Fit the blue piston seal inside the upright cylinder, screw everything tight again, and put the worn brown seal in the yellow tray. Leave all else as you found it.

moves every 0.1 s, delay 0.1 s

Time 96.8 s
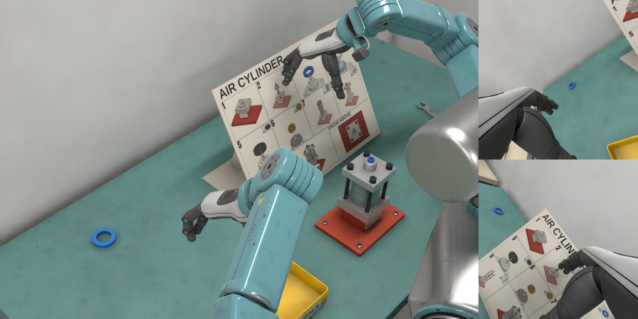C541 R539683529500600500410500544096t515488623i521606624m504606625e615670552 L497689427500600500590500456096t515512623i521394624m504394625e503661347

hold
B499502496
B497507486
B493514472
B490521458
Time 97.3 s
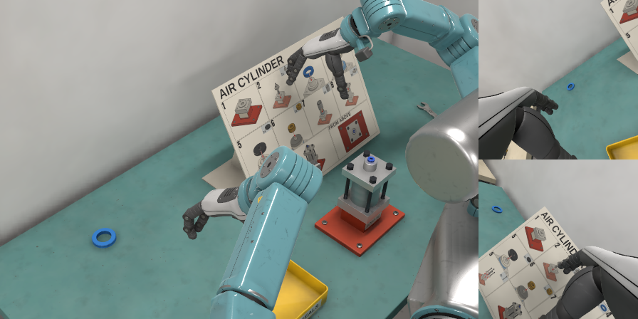C541 R542683529500600500411500546096t515488623i521606624m504606625e618670551 L497689429500600500589500454096t515512623i521394624m504394625e502661348

B488527447
B487532438
B485535432
B484537428
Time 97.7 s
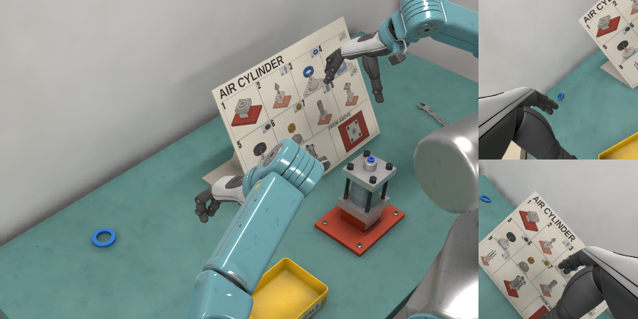C541 R565683527500600500422500563096t515488623i521606624m504606625e645670532 L502689438500600500578500437096t515512623i521394624m504394625e490661358

B485537428
B485536430
B486533435
B488529443
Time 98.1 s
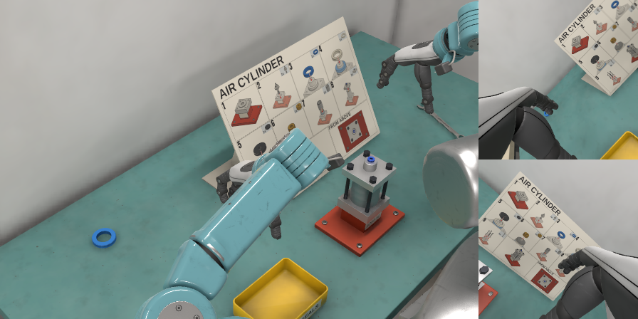C541 R587683521500600500436500577096t515488623i521606624m504606625e664670514 L508689445500600500564500423096t515512623i521394624m504394625e482661368

B490523453
B492517465
B495511479
B498504492
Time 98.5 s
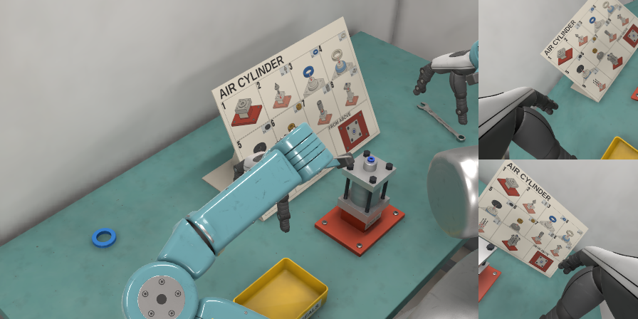C541 R602683514500600500447500585096t515488623i521606624m504606625e679670493 L513689450500600500553500415096t515512623i521394624m504394625e476661379

hold
hold
hold
hold
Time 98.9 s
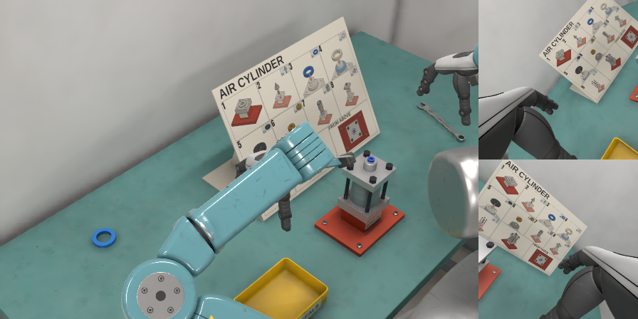C541 R602683514500600500447500585096t515488623i521606624m504606625e679670493 L513689450500600500553500415096t515512623i521394624m504394625e476661379

hold
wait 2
Ri499500500m500491500
Ri497500500m500470494
Ri495500500m501448474
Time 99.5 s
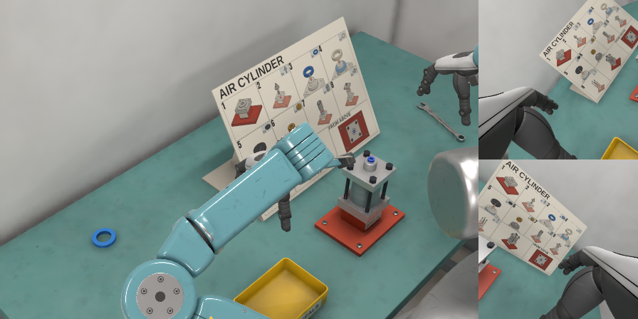C541 R602683514500600500447500585096t515488623i520606624m504594625e679670493 L513689450500600500553500415096t515512623i521394624m504394625e476661379

Ri495500500m502450454
Rm502471458
Rm501491475
hold
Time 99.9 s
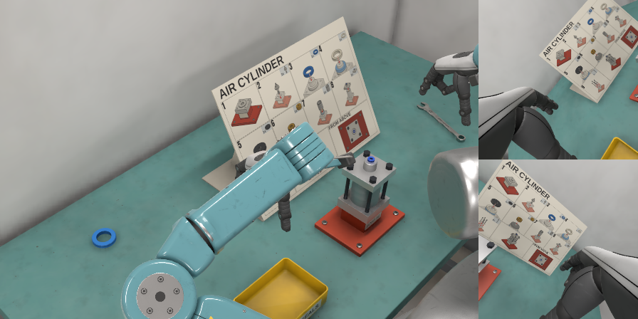C541 R602683514500600500447500585072t515488623i515605624m506545579e679670493 L513689450500600500553500415096t515512623i521394624m504394625e476661379

hold
hold
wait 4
R490500492500496500500t500505502i500489502 L490497505500508500500t500495501i500505501m500506500
R479500482500492500500t500511502i500483502 L480494510500516500500t500489501i500511501m500511500
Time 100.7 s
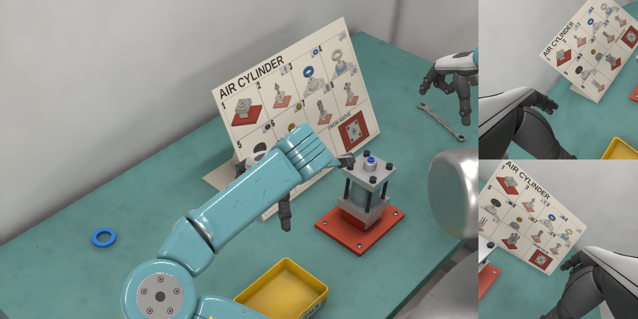C541 R601683513500600500445500584070t515489623i515603624m506544574e678670493 L512688451500600500550500413096t515511623i521396625m504395625e476662378

R469501474500489500500t500512501i500485501 L474493512500519500500t500489501i500512501m500512500
R464501470500487500500t500511500i500489500 L476493512500518500500t500487500i500512500m500512500
R462501468500486500500i500489500 L485496507501511500500t500495501i500502500m500502500
R462500468500485500500i500489500e470491507 L494498503501504500500t501477499i500514500m500507499
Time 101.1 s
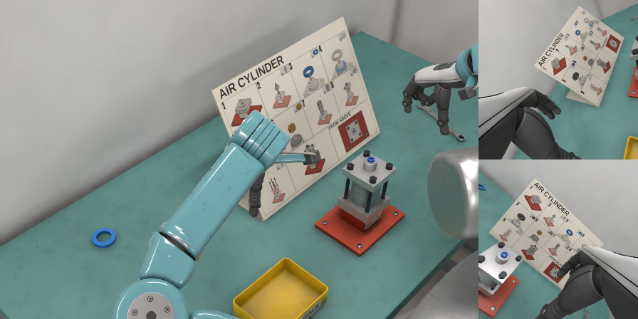C541 R587683501500600500431500573046t515504626i515584626m506544574e668667497 L503686455500600500528500404072t515496625i521410626m504409625e474666374

R465500470500486500500t500503498i500489500e471491505 L499500500t500497500i500503500m500504500
R470500474499488500500t500508500i500488500e474493504 Lt500488499i500508500m500506500
R474501478499490501500t500512500i500487500e478495503 Lt499507500i500497500m500502501
R479501483500492501500t500512500i500494500
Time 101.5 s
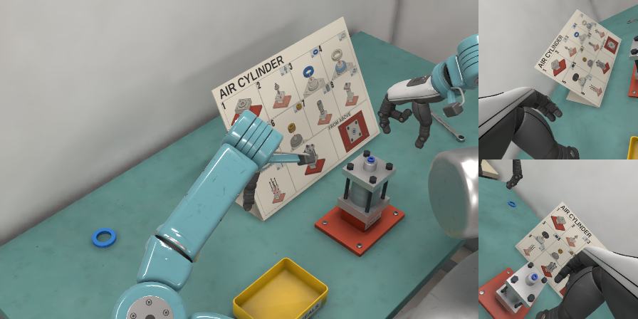C541 R574683489501600500419500559031t515511625i515569626m506544574e657664498 L502686455500600500528500404056t515486625i521417626m504414625e473666374

R488500490t500510500i500495500
Rt500510500
R500500500t500511500
Rt500505499i501494498
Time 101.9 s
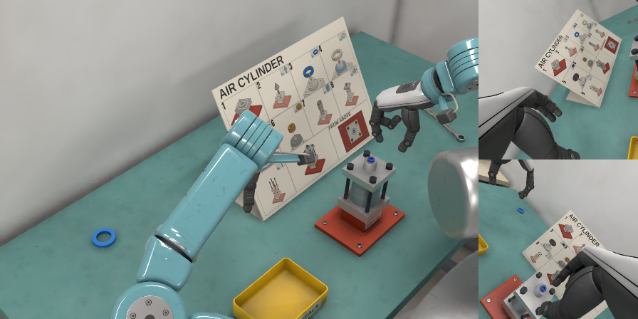C541 R571683487500600500417500556018t516522625i515565626m506544574e654663498 L502686455500600500528500404063t515492625i521414626m504414626e473666374

Rt501518495i503480493m500500497
R501502501500510500500t499503500i499501500m500499500
R502505503499527500500t500508498i500496498m500500499
R502507503500540500500t499495502i498512503m500500501e483480494
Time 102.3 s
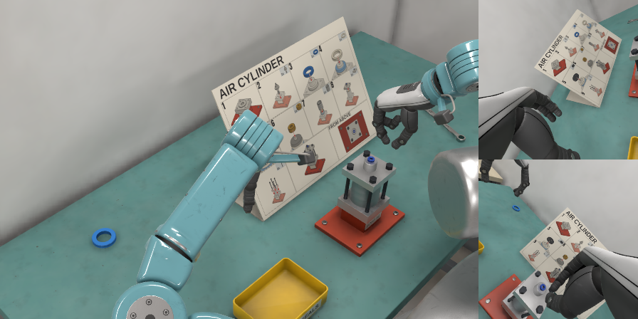C541 R571684487500600499428500570003t515533623i516557624m506543574e652662498 L502686455500600500528500404064t515492625i521414626m504414626e473666374

R502508503500545500500i499507502m500500501e480466486
R503508504500545500500e482457479
R503508504500546500500e480455474
R503508504501546500500e474460472
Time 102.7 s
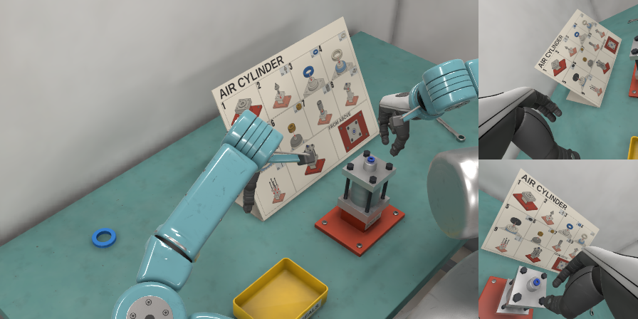C541 R572688489500600499485501599009t515530624i515563625m506544575e644646490 L502686455500600500528500404064t515492625i521414626m504414626e473666374

R503508505501546499500e470472477
R503508505500545500500e469480479
R503508504500545500500e470486481
R503508504500545500500e470488480
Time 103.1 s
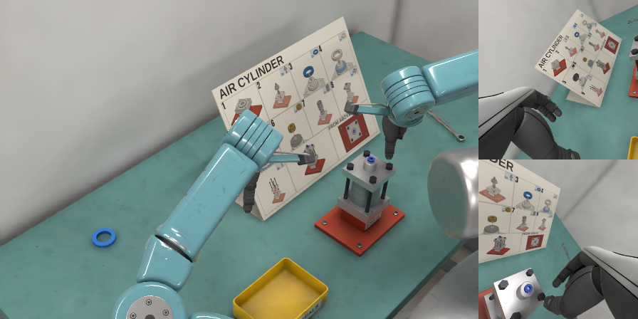C541 R574692491500600499550501587009t515529624i515563626m506544575e632636481 L502686455500600500528500404064t515492625i521414626m504414626e473666374

R502508504500545500500e471495486
R502506503501535500500
R501504501501518500500
hold
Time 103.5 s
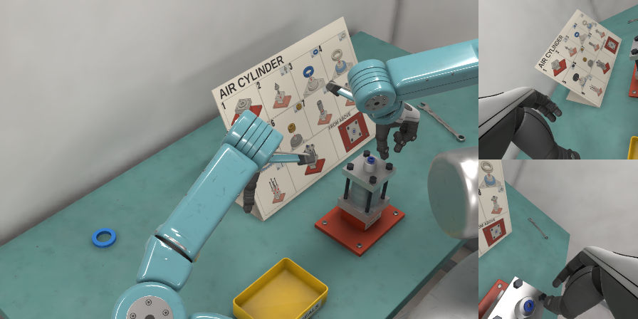C541 R574694492500600500585500553009t515529624i515563626m506544575e624636477 L502686455500600500528500404064t515492625i521414626m504414626e473666374

hold
R501505499
R502511499
R501514499
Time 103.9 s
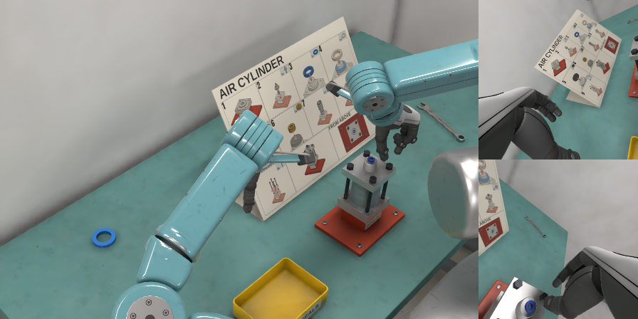C541 R575695492500600501585500553009t515529624i515563626m506544575e624636477 L502686455500600500528500404064t515492625i521414626m504414626e473666374

R500513500499500500500
R500511500
R500509500
R500508500
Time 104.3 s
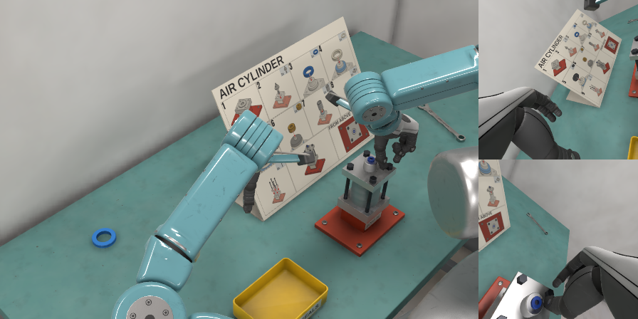C541 R575701491500600500585500553009t515529624i515563626m506544575e623638479 L502686455500600500528500404064t515492625i521414626m504414626e473666374

R500506500
hold
hold
R500501501
R500498500500501499500
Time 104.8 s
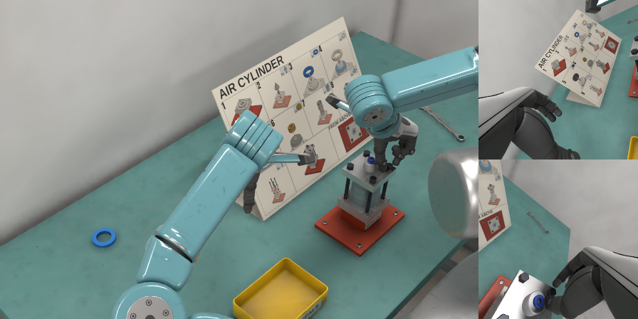C541 R575702491499600499585501553009t515530624i515563626m506544575e623638479 L502686455500600500528500404064t515492625i521414626m504414626e473666374

R500497500500510499500
R500498500500521499500t501503500i500497500
R500501500500531500500t500505500i500495500
R500502500501535500500t500505500e486503495
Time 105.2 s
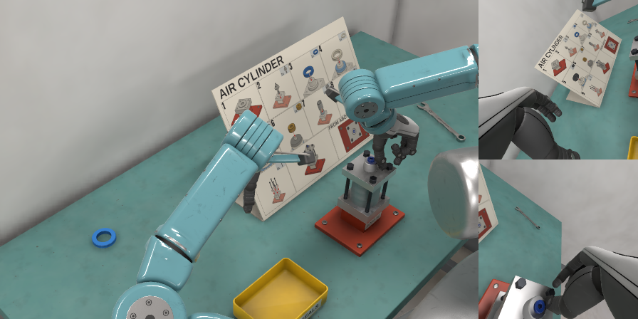C541 R575701491500600499594500535007t515531624i515562626m506544575e621639479 L502686455500600500528500404064t515492625i521414626m504414626e473666374

R500501501500524500500t500502500i500498500
R500500501500509500500t502504498i501495498m500500499
R500501501t503509497i502489496m500500497
Rt503513496i502486495
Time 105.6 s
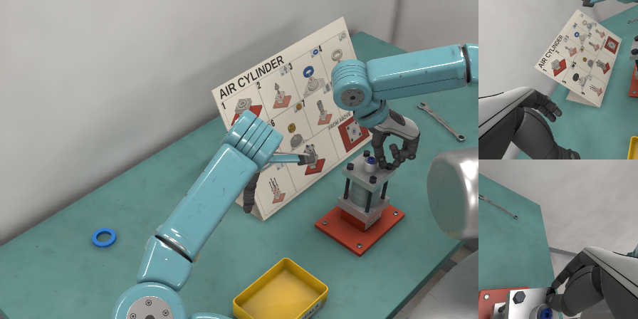C541 R575701492500600500600500508002t515534624i516558625m506544573e618640478 L502686455500600500528500404064t515492625i521414626m504414626e473666374

R500501500500500500500t501510497i501490496m500500497
R500501500m500500497
Rt501504499i501495499m500500497
R500501500500486500500t500503499i500497499m500500497
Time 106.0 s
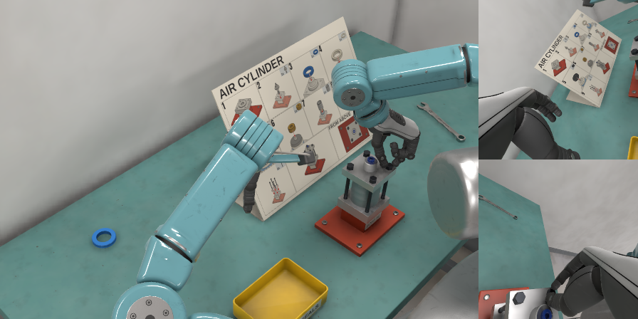C541 R575701492500600500600500507001t515535623i516557625m506544570e618640478 L502686455500600500528500404064t515492625i521414626m504414626e473666374

R500501500500463500500e512490497
R500501500500445500500m500500499
R500501499500438500500
R500501499500437500500m500500501e539493508
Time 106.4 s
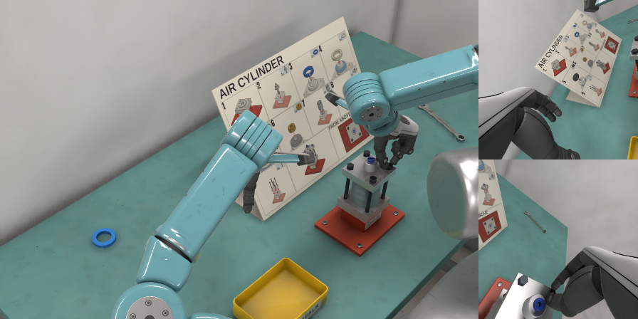C541 R575701492499600500574500568002t516534624i516557625m506544568e626636478 L502686455500600500528500404064t515492625i521414626m504414626e473666374

R501501499500437499500
R501501499500437499500
R501502499500437500500e556523524
R501502500500437500500
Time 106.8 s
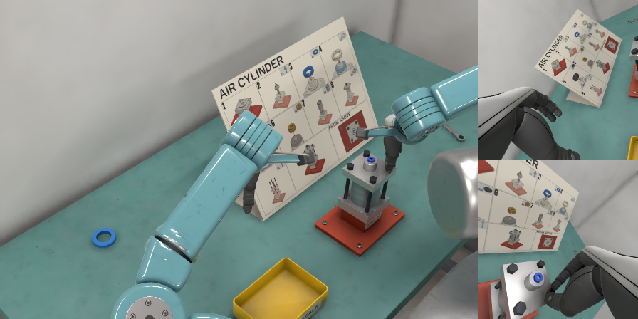C541 R574701491500600500493500600002t517534623i516558625m506544569e646639485 L502686455500600500528500404064t515492625i521414626m504414626e473666374

R502501500500437500500
R502501500500439500500
R502502500500442500500e542535509
R501501500500445500500t498502500i501495499
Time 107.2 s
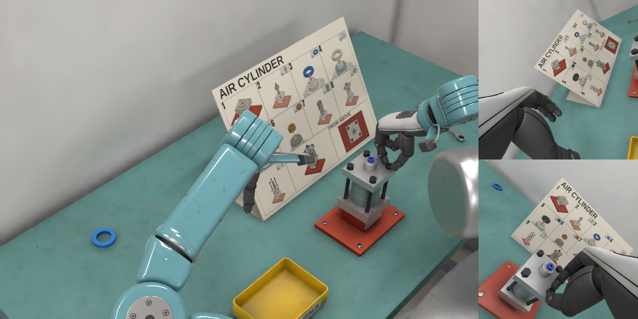C541 R575701492501600500420501559001t516535623i516558625m506544569e666654492 L502686455500600500528500404064t515492625i521414626m504414626e473666374

R500501500500446501500
R500501500500447501500i501494498e502541515
R501501500500445500500e488545518
R501502501499442500500t500504499i501494498
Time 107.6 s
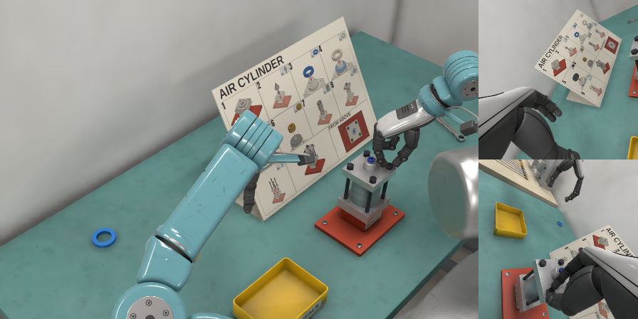C541 R575701491500600501400500497001t514535624i516558625m506544569e669664495 L502686455500600500528500404064t515492625i521414626m504414626e473666374

R501502500499440500500t500503499
R501501500500439500500
R501501500500445500500i501493498
R501501500499456500500e463499502
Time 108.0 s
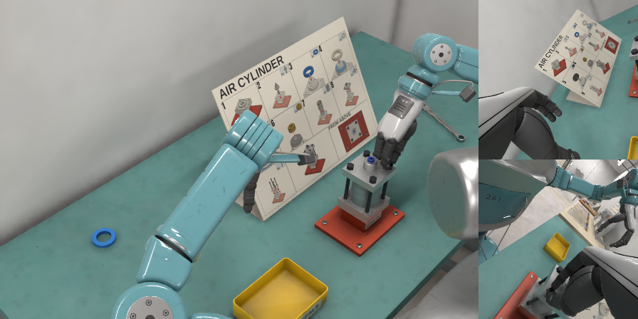C541 R574701491500600500443500418000t514536623i516558625m506544569e651676501 L502686455500600500528500404064t515492625i521414626m504414626e473666374

R501501500500470500500t500501500i500497500
R501500501501484499500t500501500i500501500
R501501501500510499500t500499500i500502500
R501501501500539499500t500498500i500502500e537496498
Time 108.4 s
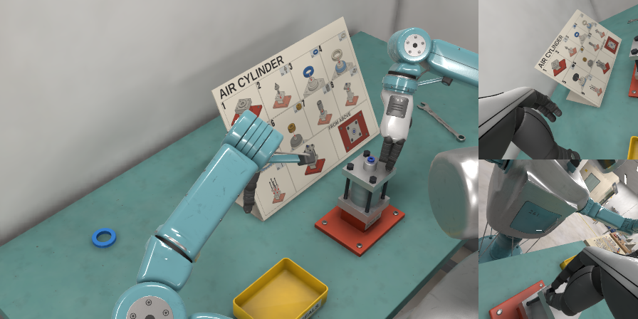C541 R574701491500600500461500408001t514536624i516560625m506544569e646675501 L502686455500600500528500404064t515492625i521414626m504414626e473666374

R502501500501557500500t500497500i500503500
R501499500501562501500
R500499500500560501500e541485488
R499499500500557501500e531478487
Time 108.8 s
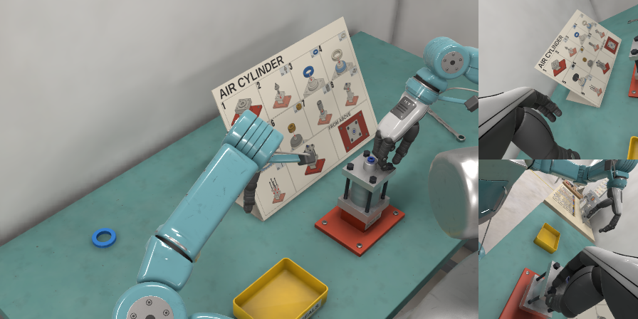C541 R575701492502600501405502467006t514533624i516563625m506544569e665671498 L502686455500600500528500404064t515492625i521414626m504414626e473666374

R500499500500554501500i499500499
R499500501500553501500e506477491
R499501501500553501500i499502500
R499501500500555501500e480471494
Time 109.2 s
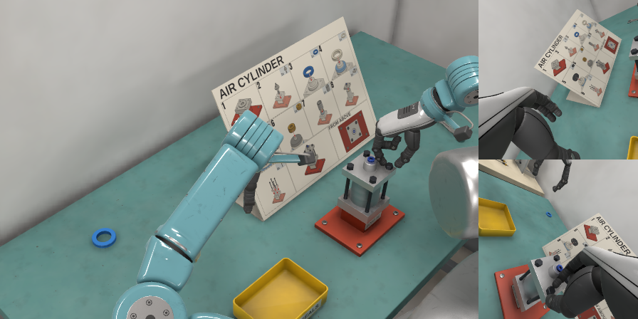C541 R575701492501600500410501543006t514533623i515562624m506544569e668661495 L502686455500600500528500404064t515492625i521414626m504414626e473666374

R500499499500557501500t500499500m500500501
R500499499500560500500t501498500m500500502e455465492
R499499500500562500500m500500502
R499499500501562500500t501498501i500501501m500500502e442468483
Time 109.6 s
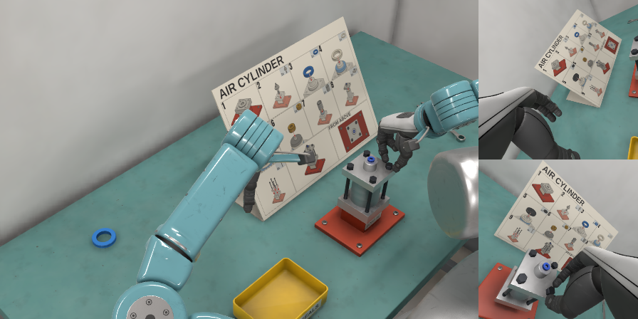C541 R575701492500600499462501593007t514532623i515563625m506544570e657651492 L502686455500600500528500404064t515492625i521414626m504414626e473666374

R500500500500562499500m500500502
R500500499500562499500m500500502e446479477
R500501499500562499500m500500502e450482475
R500500499500562499500e456486475
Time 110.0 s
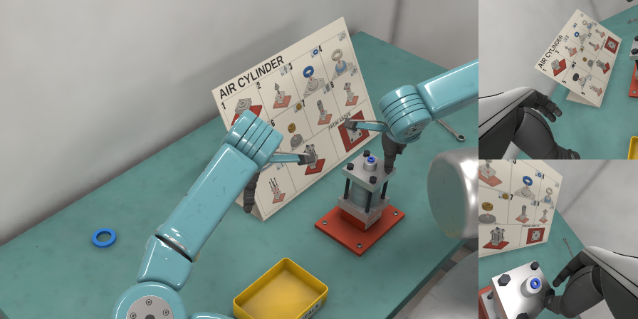C541 R575701492500600500558500581009t515530624i515564626m506544573e630638482 L502686455500600500528500404064t515492625i521414626m504414626e473666374

R500499499500561500500t500503500i500496500m500500501
R499500499500554500500t500506500i500494500
R499502500500544500500e481509498
R500501500500527500500t501505498i501494498
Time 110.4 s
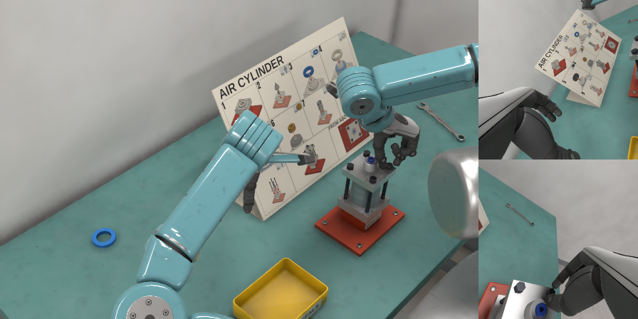C541 R575701492500600500599500517003t515533625i516559626m507544574e618639478 L502686455500600500528500404064t515492625i521414626m504414626e473666374

Rt500502500i500498500
Rt501502500i500499500
Rt501505499i501495499
Rt502511496i502489496m500500497
Rt501512496i502489496
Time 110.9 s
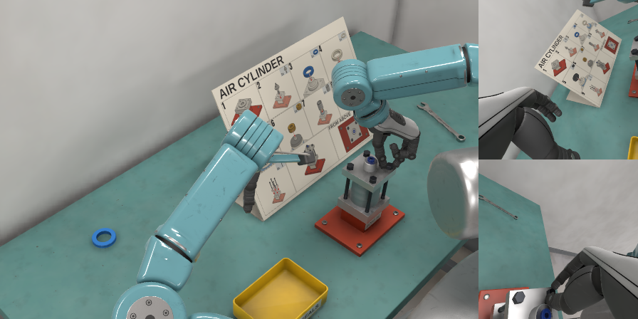C541 R575701491500600500600500508002t515534625i516558626m507544574e618640478 L502686455500600500528500404064t515492625i521414626m504414626e473666374

Rt501508497i501492497m500500497
R500501501m500500497
Rt501510497i501491497m500500497
Rt502513496i502488496m500500497
Rt502516495i503485494m500500497
